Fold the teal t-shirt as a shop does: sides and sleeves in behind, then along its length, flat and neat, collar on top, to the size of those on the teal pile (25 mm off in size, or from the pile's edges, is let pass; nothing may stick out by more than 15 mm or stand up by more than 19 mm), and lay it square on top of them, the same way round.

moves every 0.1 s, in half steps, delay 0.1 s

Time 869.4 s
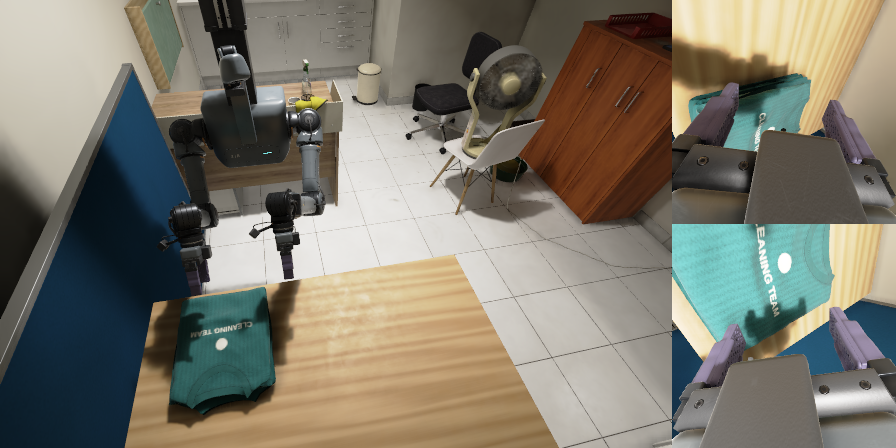C548 R400713376512579440514438423094e371733469 L464712388511577437513436424094e476733486

R506496501
hold
hold
hold
B504500497
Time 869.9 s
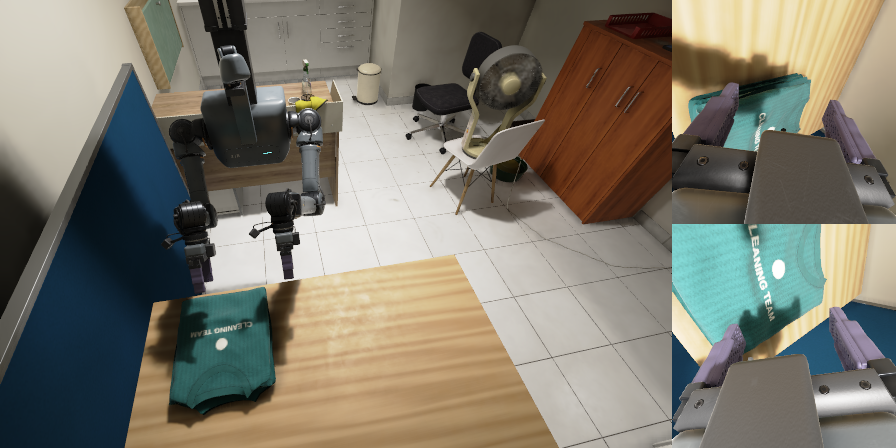C548 R402712377512577437514436425094e370734469 L464712388511577437513436425094e477733486

B516499489
B532498478
B545497469
B550497465
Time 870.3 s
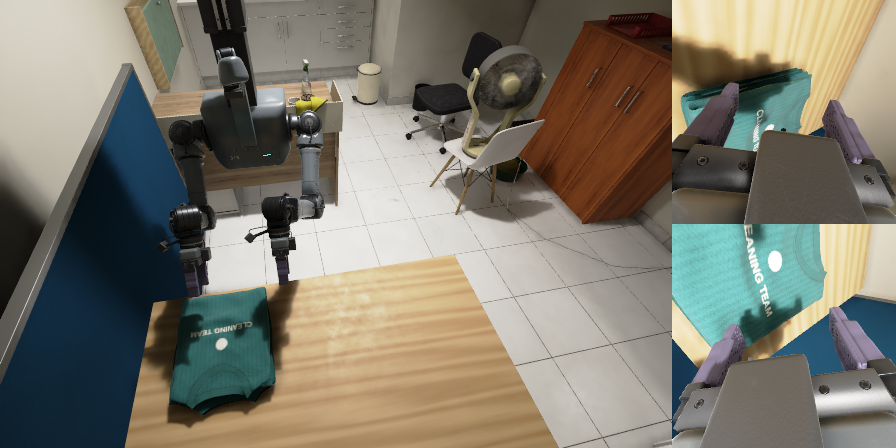C548 R397713372510577437512436424094e368734463 L459713381509577437510436424094e475733477

B547497467
B538498473
B523499484
hold
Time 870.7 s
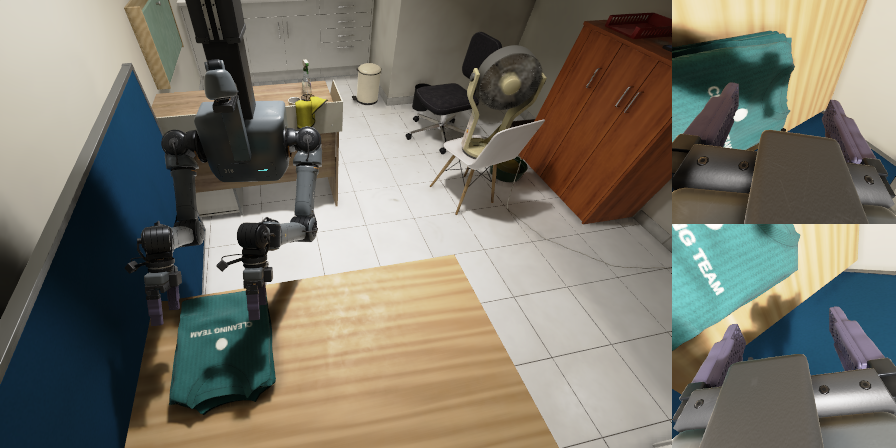C548 R380711351503576435504435424094e361734448 L443712354503576435502435424094e469732450

hold
hold
hold
hold
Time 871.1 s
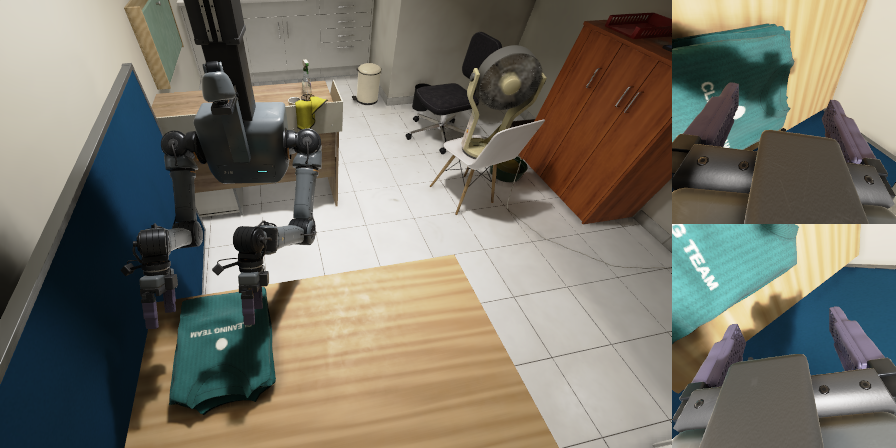C548 R379712351503577436503436423094e360734446 L442712354502577436502436423094e468733448

hold
hold
hold
hold
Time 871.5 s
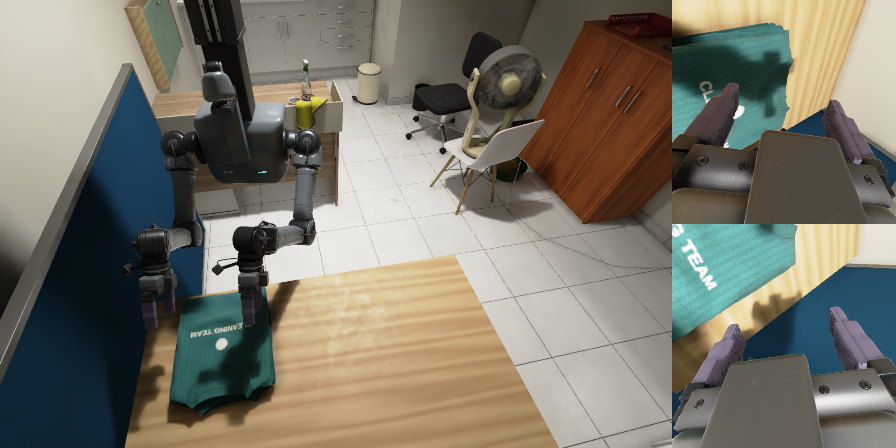C548 R379712350503577436503436424094e360734446 L442712353502577436502436424094e468733448

hold
L503502493498502500500
L507506486498504500495
L512510477498506500500
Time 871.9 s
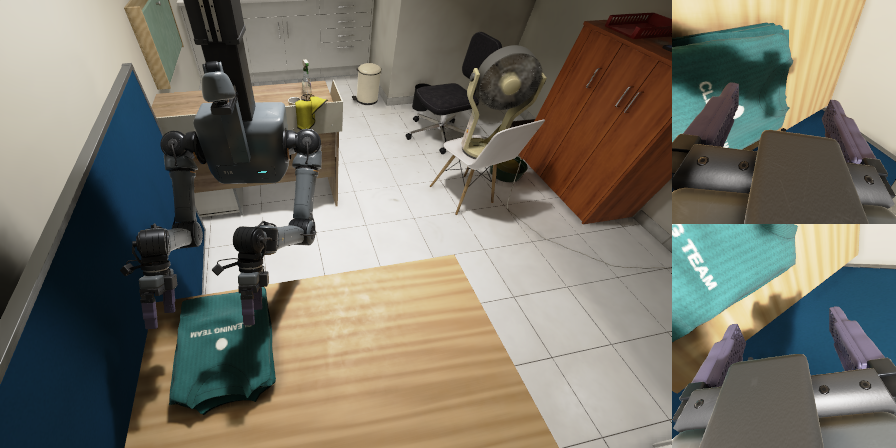C548 R379712350503577436503436424094e360734446 L442712352501576435501435424094e468733448

L514512469496510501500
L518518458492514502500
L523524450490516502495
L526528446490518502500
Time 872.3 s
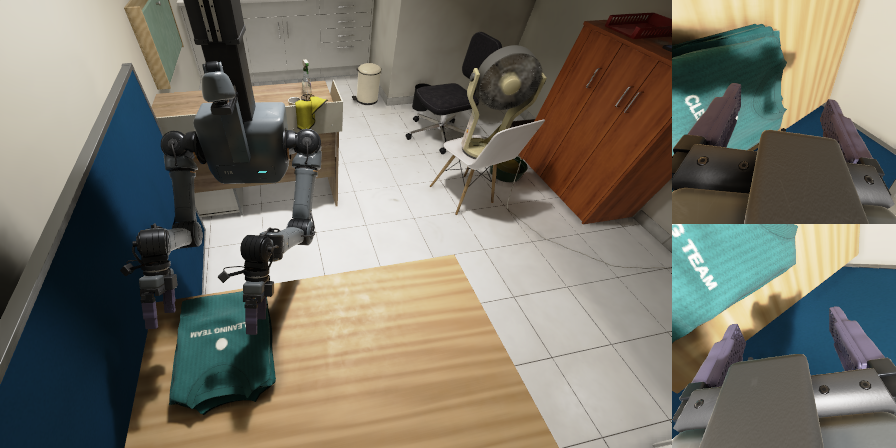C548 R379712350503577436503436424094e360734446 L445715345496574433496433426089e467733448

L527530443490520502495
L525530444488520502500
L522530449488520500495
L519532455488520500500
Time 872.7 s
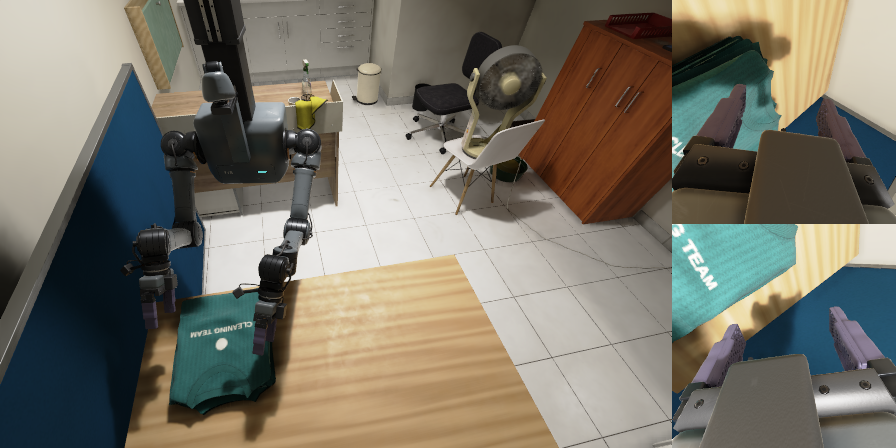C548 R379712350503577436503436424094e360734446 L450722333484569429487427433079e464732448

L518532460488520502495
L515534464490520502500
L514534467490518502495
L512534469491516504500e522482485
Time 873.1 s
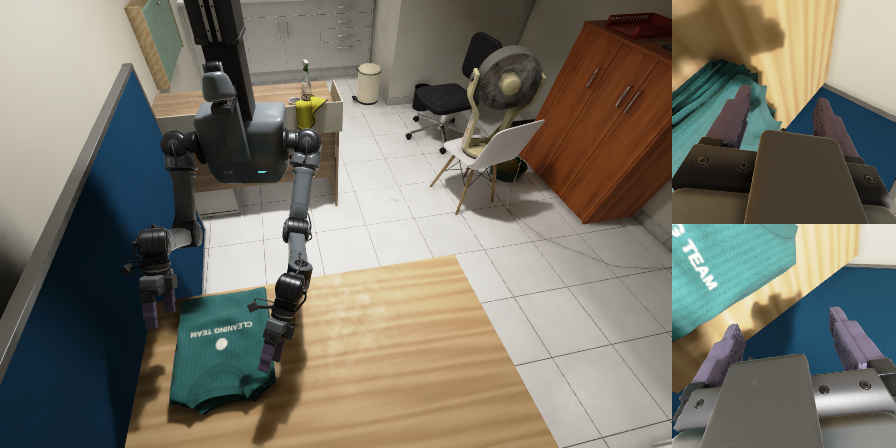C548 R379712350503577436503436424094e360734446 L454729324472562427478422442069e464729446

L510536471493516504495
L509536474493516504500
L508538478495516503495
L505536483495516503500
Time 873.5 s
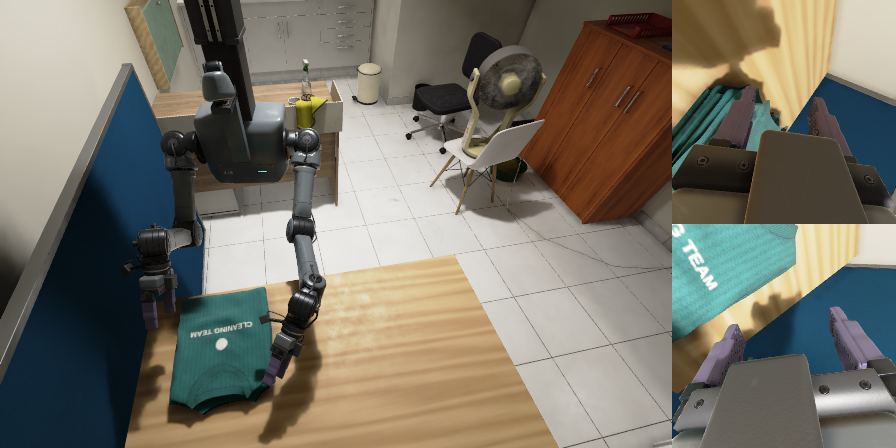C548 R379712350503577436503436424094e360734446 L456737317461557428473418450059e469725443

L505534487495516503495
L503532493496510503500
L501530496498504500495
L498528498
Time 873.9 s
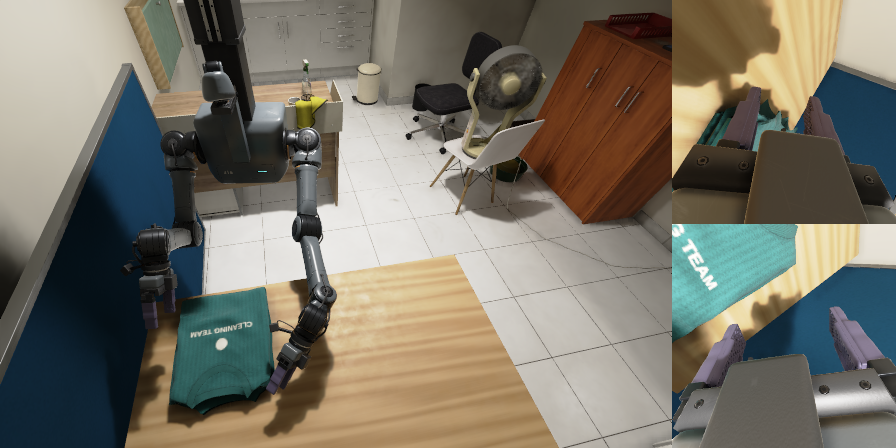C548 R379712350503577436503436424094e360734446 L457745314452553430470415456049e475719440

L500524498500500500495
L500520498
L500512498500498500495
L498508498
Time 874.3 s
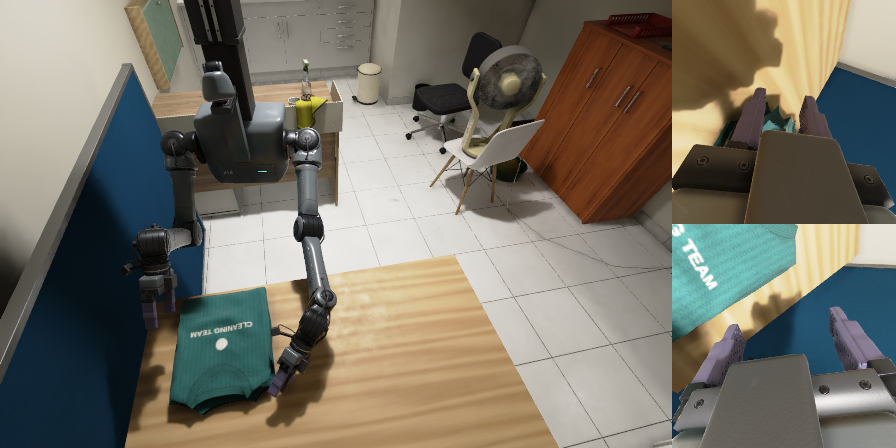C548 R378712350503577436503436424094e360734446 L457750313452553430470415457039e476718439

L498506500500500500495
L500504500
L502502500500500500495
hold
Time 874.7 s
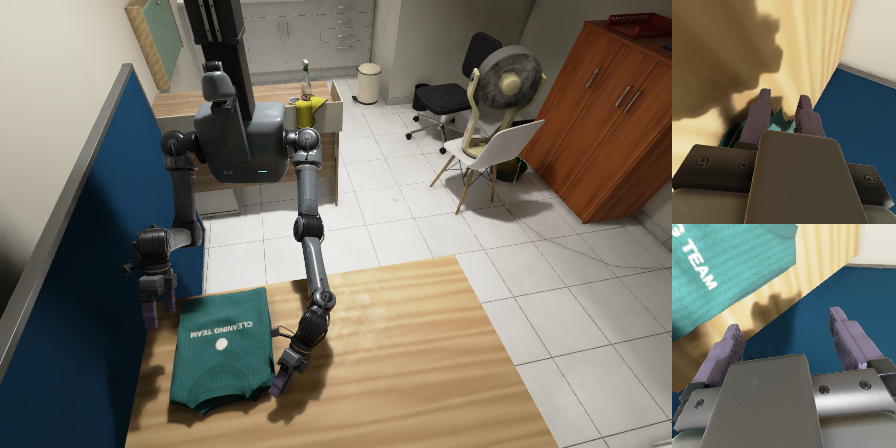C548 R378712350503577436503436424094e360734446 L457752313452553430470415456029e476719439

L500498500500500500495
hold
L498500500500500500495
hold
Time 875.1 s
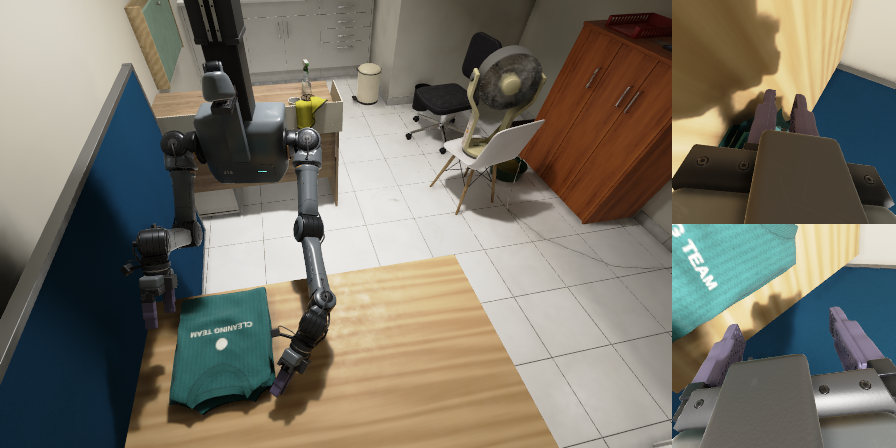C548 R379712350503577436503436424094e360734446 L457752313452553430470415456019e476719439

L500500500500500500496
L500500500
L500500500500500500497
hold
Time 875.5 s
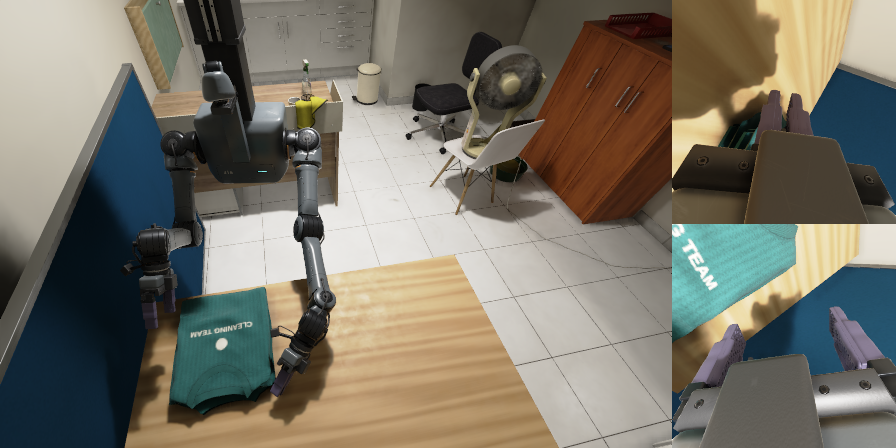C548 R379712350503577436503436424094e360734446 L457752313452553430470415456010e476719439

L500500500500500500497
hold
hold
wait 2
L498502502
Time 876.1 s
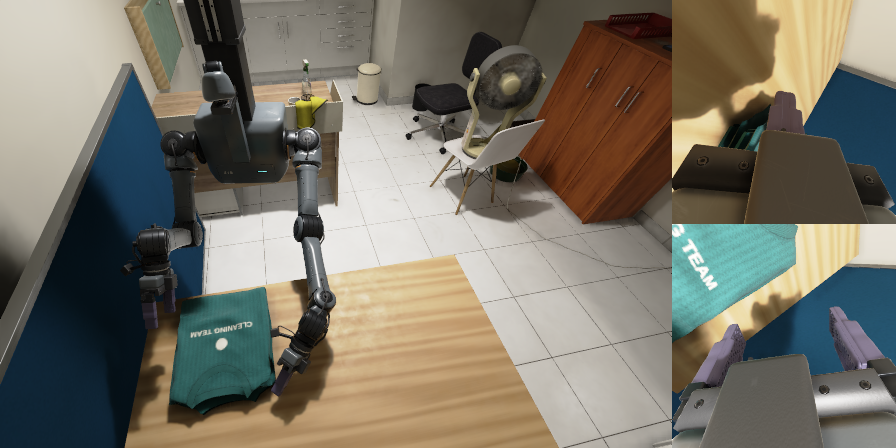C548 R379712350503577436503436424094e360734446 L457752313452553430470415456000e476719440

L496502503
L495502505
L495502505
L495502503
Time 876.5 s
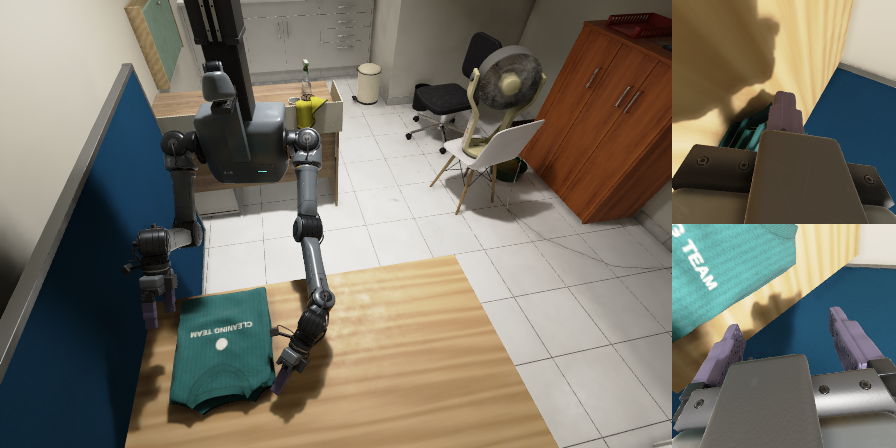C548 R379712350503577436503436424094e360734446 L456752314452553430470415457000e475720440

L495502503
L495500505
L495500505
L493500506
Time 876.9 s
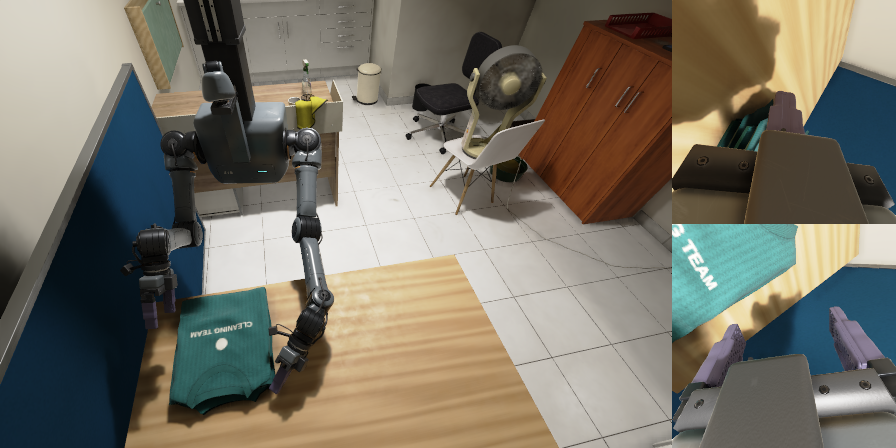C548 R379712350503577436503436424094e360734446 L455752315452553430470415457000e474722441

L493500506
L495500503
L495500503
L493500504
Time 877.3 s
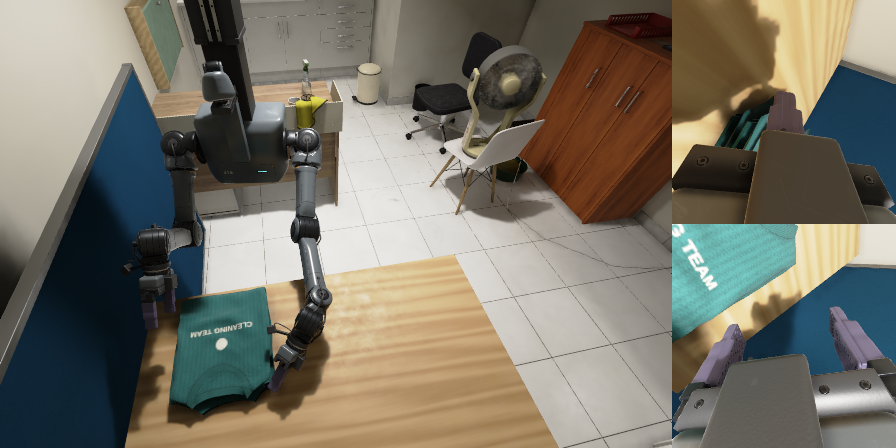C548 R379712350503577436503436424094e360734446 L454752316452553430470415456000e473724442

hold
L495502503
hold
hold
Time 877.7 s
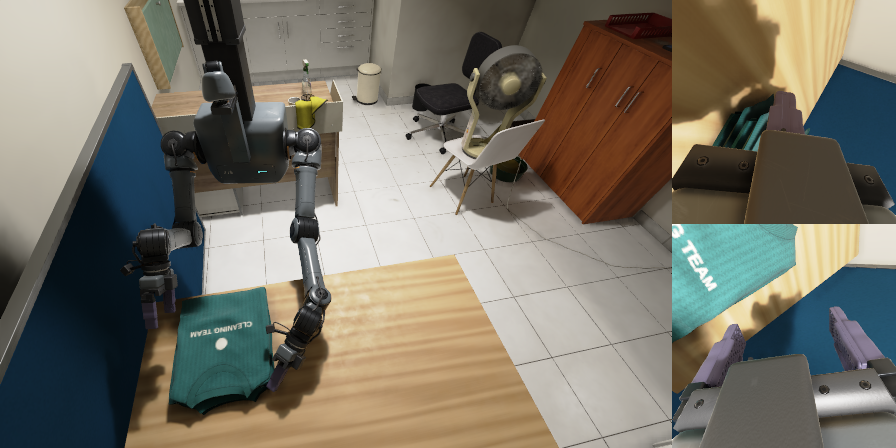C548 R379712350503577436503436424094e360734446 L453752316452553430470415457000e472725443

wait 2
L500500500
L502500498
L507500494
L511500494
L513498493
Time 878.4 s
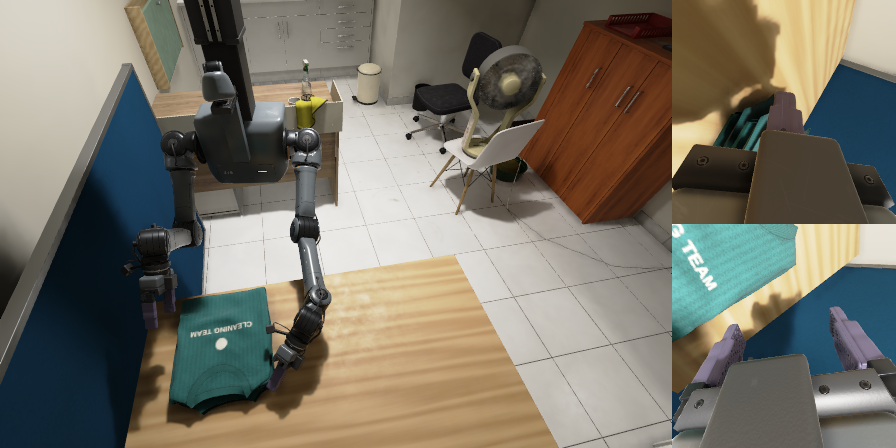C548 R378712351503577436503436424094e360734446 L453752316452553430470415456000e472724442

L513500493
L511500494
L509498494
L511496494
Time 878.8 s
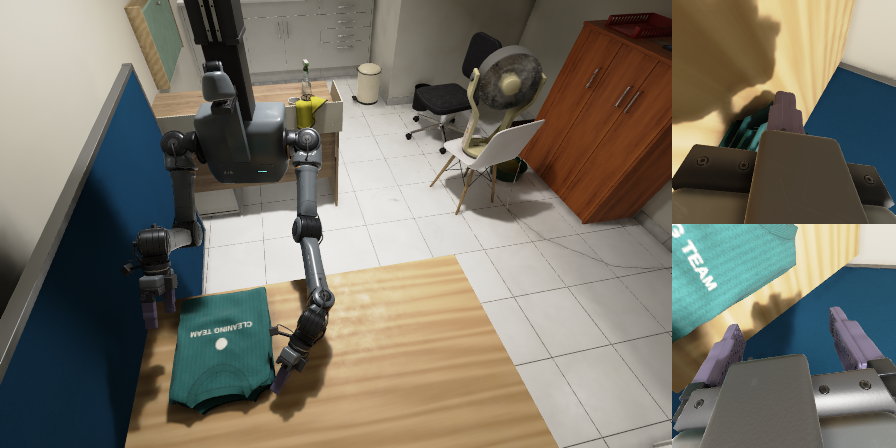C548 R379712350503577436503436424094e360734446 L456752314452553430470415456000e475721441

L511494494
L511492494
L509492494
L507494496
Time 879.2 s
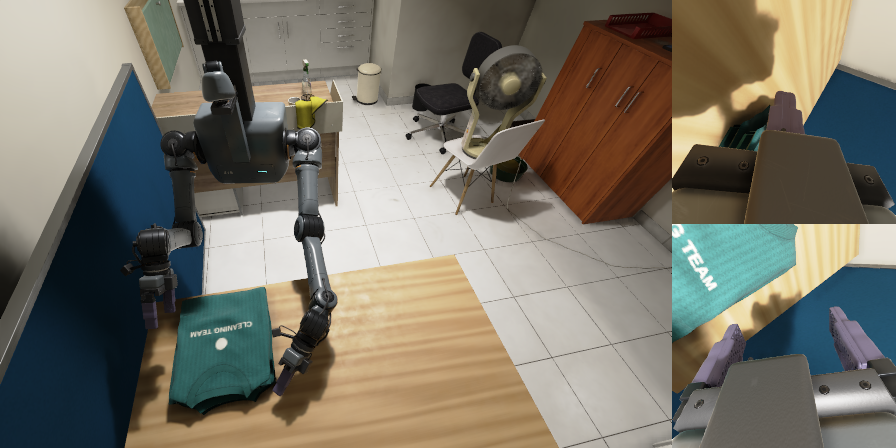C548 R379712350503577436503436424094e360734446 L458751313452553430470415456000e477718439

hold
L502498500
hold
hold
hold
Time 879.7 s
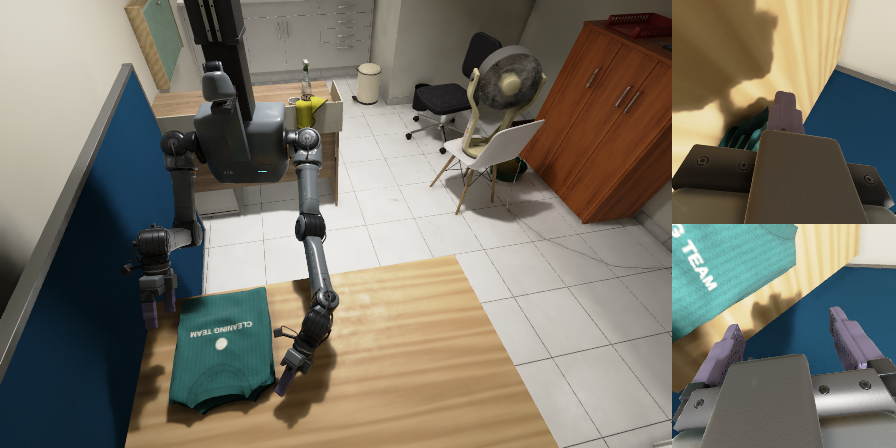C548 R379712350503577436503436424094e360734446 L459750312452553430470415456000e478717439

L502494500500500500506
L504486501502498500510
L507472503502494500500
L509464504502492498522
L513454503504490497500
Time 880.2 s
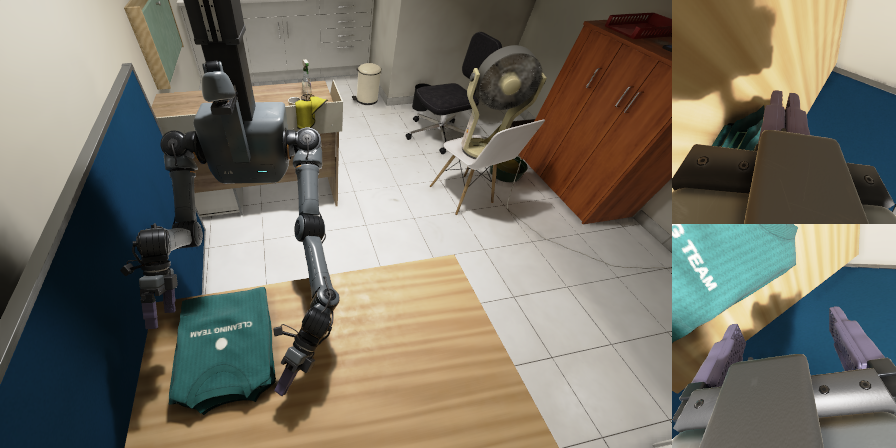C548 R379712350503577436503436424094e360734446 L460747313454554429471416455010e476718439

L517446505505488497511
L522446508505486497500
L524452509506486499509
L526458515508486498500
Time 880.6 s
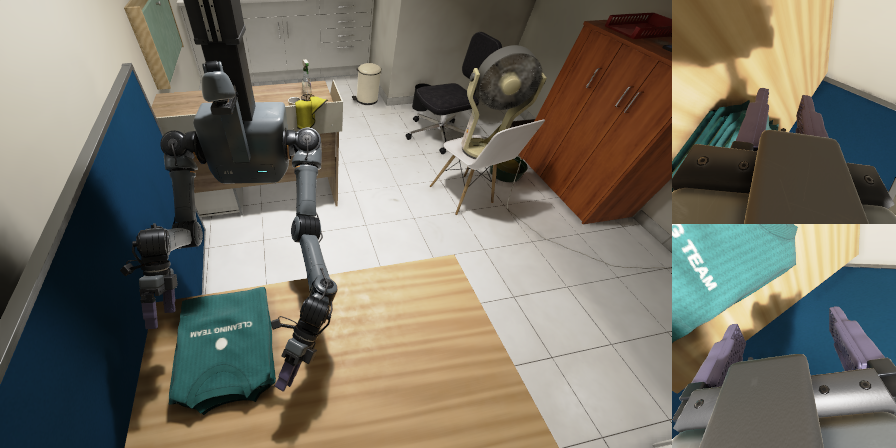C548 R379712350503577436503436424094e360734446 L464735314462557427473418450033e473720440

L526460519508482498509
L528462525508482498500
L527464531508482498509
L528464539508482498500
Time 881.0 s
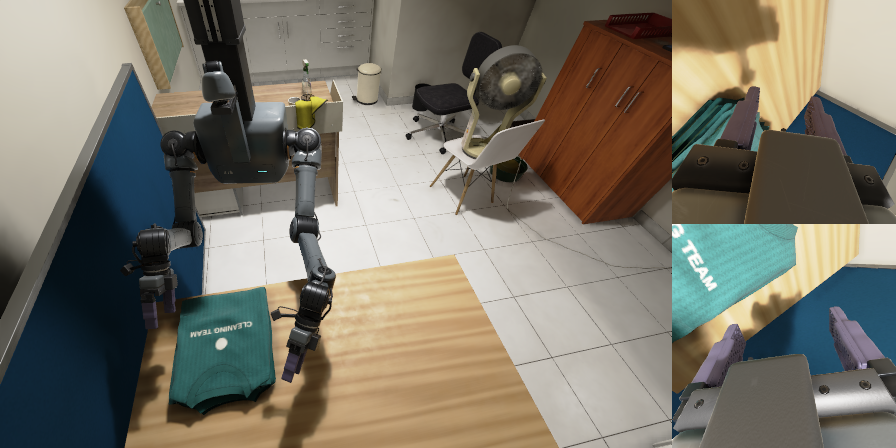C548 R379712350503577436503436424094e360734446 L470726318472562427479421442052e472722441

L529466543508484498509
L530468549508484498500
L531472553510482498508
L530474559509482496500
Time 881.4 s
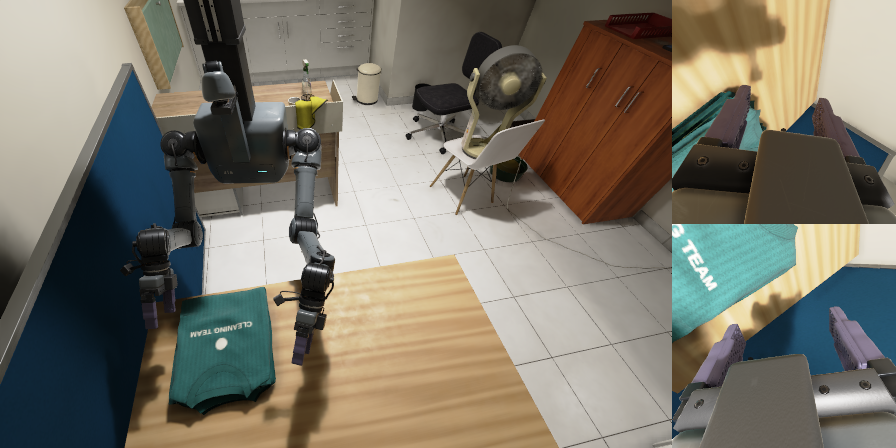C548 R379712350503577436503436424094e360734446 L477718328482566427486425435070e470726444

L533478563507482496509
L534482565508484498500
L534486565508484498505
L530492557508486498500
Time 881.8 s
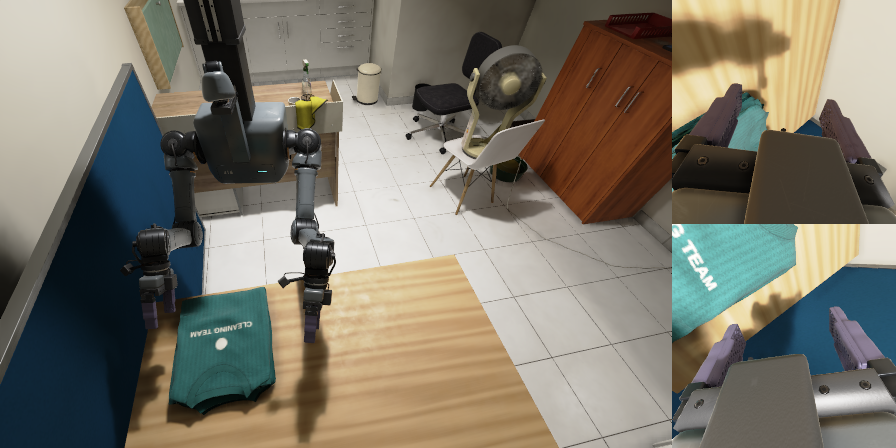C548 R379712350503577436503436423094e360734446 L484713342493571430494429429087e471732447

L524496546506490499500
L517498533504492499500
L510498520504494499500
L506500509
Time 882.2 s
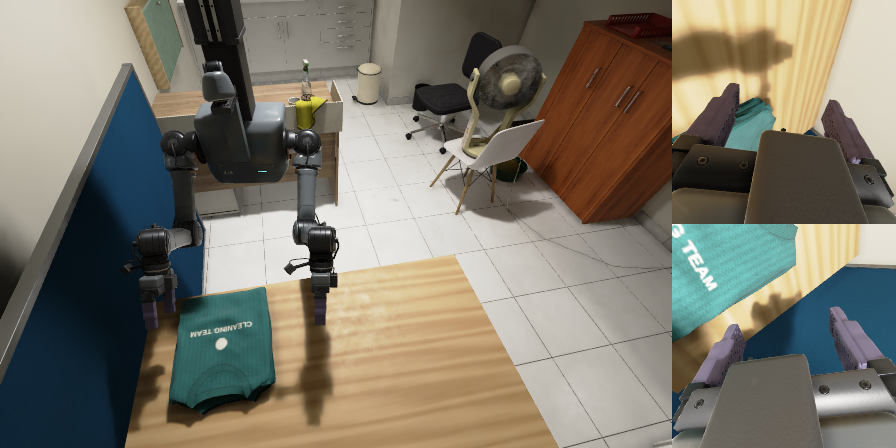C548 R379712350503577436503436423094e360734446 L490712352500574432500432426092e472735450

hold
L500500500
hold
B499500500
B494500502
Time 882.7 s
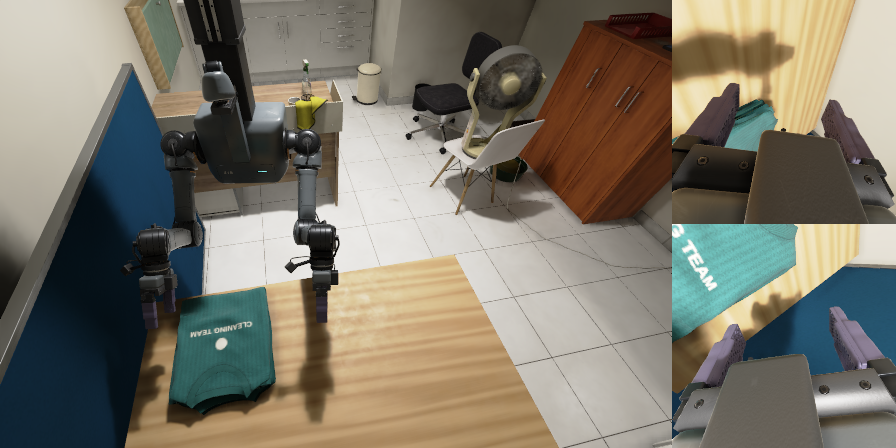C548 R379712350503577436503436424094e360734446 L490712354501574433501433426092e473736450

B483501505
B471502508
B460502511
B451502513
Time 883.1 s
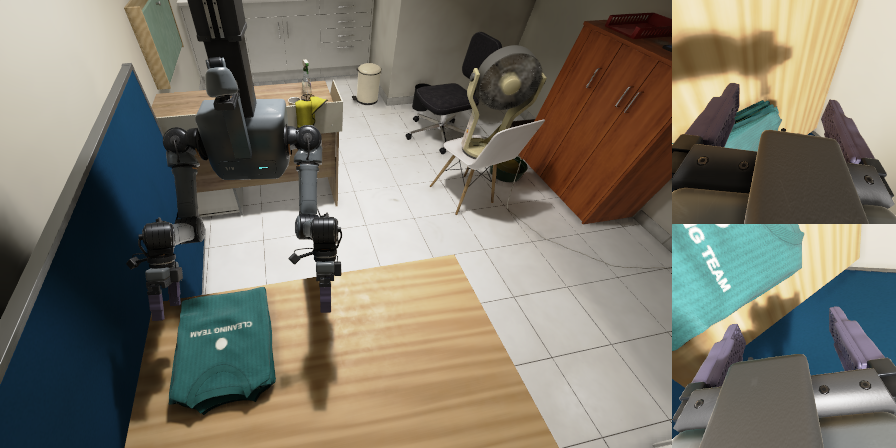C548 R382711358504576436505436424094e362734452 L494711363502574433502433426092e474735458

B444503515
B440503516
B437503517
B438503518
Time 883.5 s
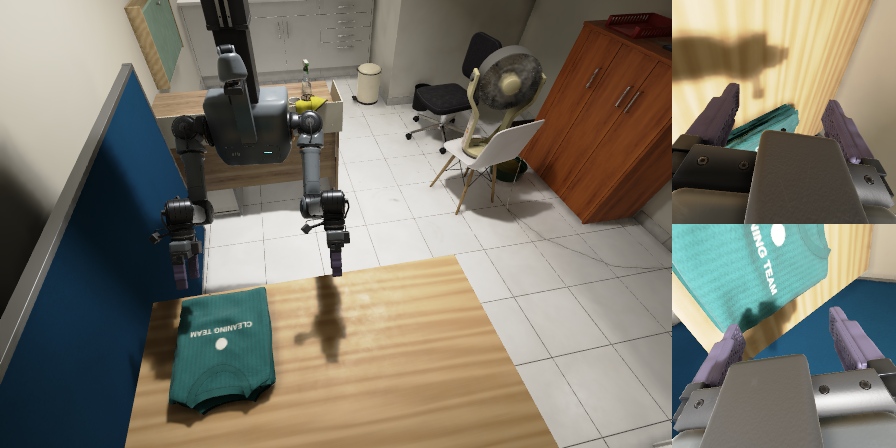C548 R390712383507577436508436424094e365734474 L501712393505574433506433426092e477735485

B440503517
L500500498 B445502515
B451502513
B460502511
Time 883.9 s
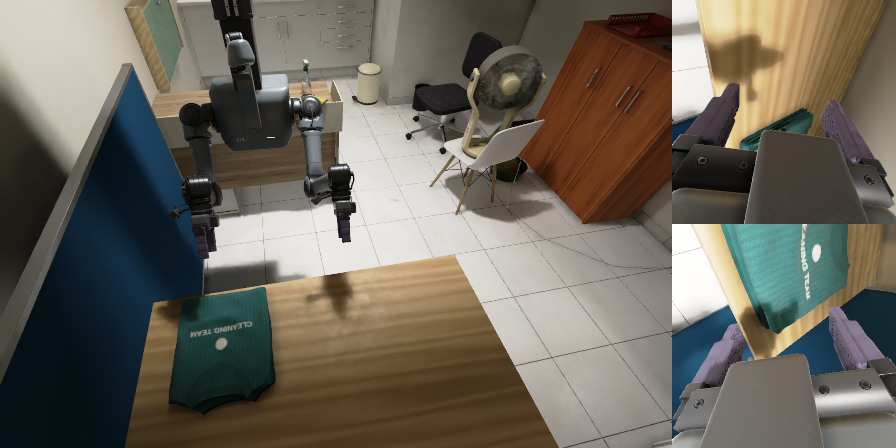C548 R398712409510577437512436424094e368734499 L508712425509574434509433426092e479736515

B470502509
B481501506
hold
hold
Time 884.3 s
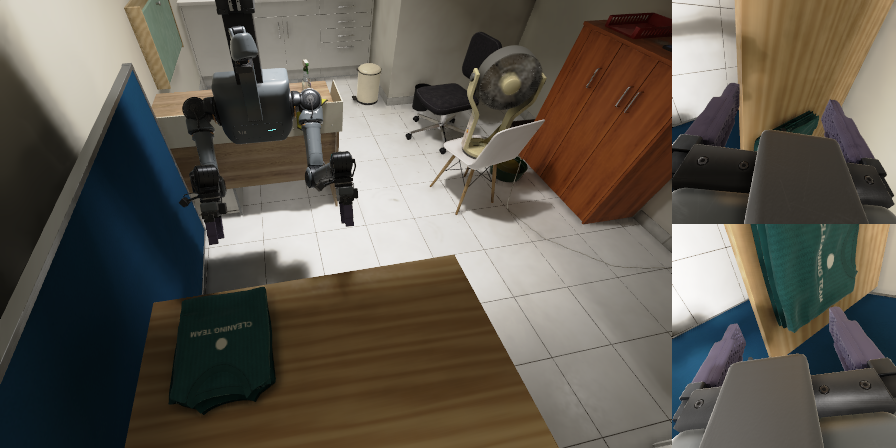C548 R401712421512577437514436425094e369734512 L511712439510574434511433426092e480736532

hold
hold
hold
hold
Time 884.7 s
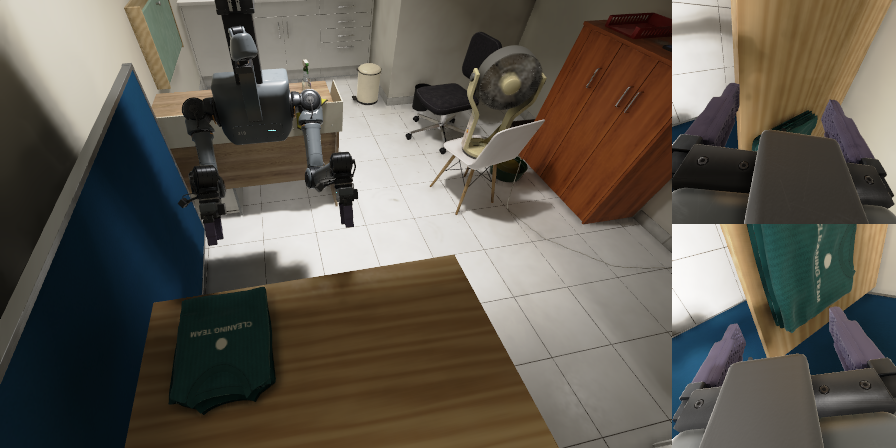C548 R401712419511577437514436425094e369734512 L511712438510574434511433427092e480736531

hold
hold
hold
hold
